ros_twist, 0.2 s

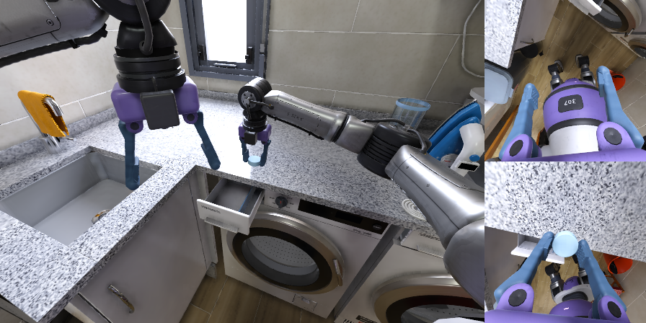R 593 -273 951, 6 -6 -100, -71 -71 0, 39. L 375 -33 1139, 0 0 -100, 0 -100 0, 100. Camera 121 -34 1320, 75 -31 -58, -38 -92 0

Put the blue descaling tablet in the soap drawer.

right_twist: {linear: {x: -0.018, y: 0.226, z: -0.014}, angular: {x: 0.03, y: 0.01, z: -0.01}}
right_gripper: {position: 0.029}
left_twist: {linear: {x: 0.000, y: 0.000, z: 0.000}, angular: {x: 0.00, y: 0.00, z: 0.00}}
left_gripper: {position: 0.100}
